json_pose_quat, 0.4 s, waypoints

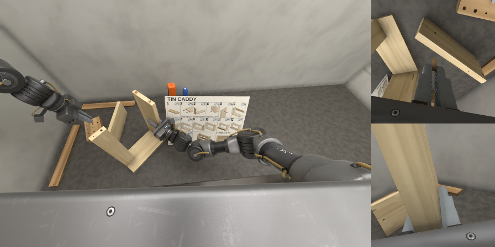R 512 165 182, 64 77 0, 77 -64 -1, 18. L 475 429 246, 11 -24 -96, 92 40 1, 6. Base. Camera 119 -2 764, 53 -2 -85, -3 -100 0
{"right": {"position": [0.512, 0.165, 0.182], "rotation": [0.301, -0.642, -0.298, -0.639], "gripper": 0.018}, "left": {"position": [0.475, 0.429, 0.246], "rotation": [0.114, 0.545, 0.828, -0.069], "gripper": 0.006}, "base": [0.000, 0.000, 0.000]}

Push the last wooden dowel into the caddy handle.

{"right": {"position": [0.511, 0.165, 0.182], "rotation": [0.307, -0.646, -0.293, -0.635], "gripper": 0.000}, "left": {"position": [0.420, 0.360, 0.327], "rotation": [0.089, 0.737, 0.663, -0.096], "gripper": 0.000}}
